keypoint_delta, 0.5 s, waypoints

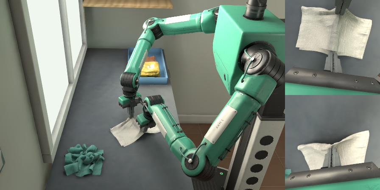R -28 942 1216, 6 100 -8, 85 -1 53, 2. L 42 942 1109, -17 95 26, 84 0 54, 2. Base. Camera 1782, 2 55 83, 100 -3 0

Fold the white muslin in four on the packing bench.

R496436512514497486507497480 L493430514512507474519507479 B500500500
